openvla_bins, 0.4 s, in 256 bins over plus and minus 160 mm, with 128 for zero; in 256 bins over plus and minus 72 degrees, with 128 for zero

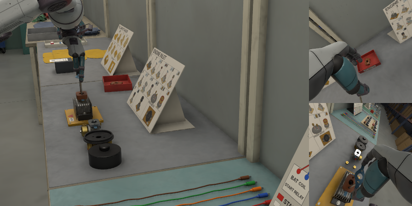R -324 -122 1772, 3 95 31, 27 29 -92, 63, tips 21 1 153, 21 112 155, 9 56 78. L -437 -352 2128, 2 95 32, -96 10 -24, 80, tips 21 -8 153, 34 -108 155, 9 -108 154. Base. Camera 628, -3 -95 -31

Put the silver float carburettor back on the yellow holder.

128 139 132 128 128 128 102 128 128 128 128 128 128 128 128 128 128 128 128 128 128 128 170 128 128 128 128 128 128 128 128 128 128 128 128
